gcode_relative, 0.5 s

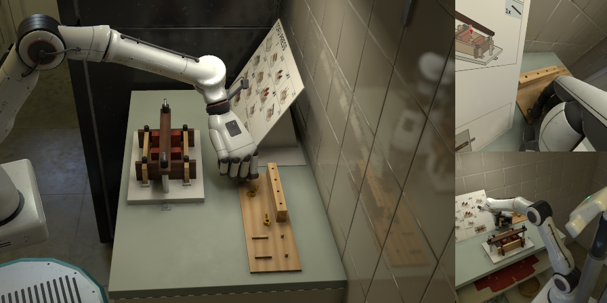R 701 -184 8, -1 8 -100, 18 -98 -8, 10, tips 24 44 154, 25 88 156, 9 62 105, -14 57 94, -30 55 85. Base. Camera 204 -1141 950, 34 70 -62, 91 -41 3

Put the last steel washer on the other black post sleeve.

G91 G1 X3.6 Y-19.8 Z16.1 A-4.2 B-0.5 C8.6 S10.4
M100 (index) 0.6 -1.1 -0.7
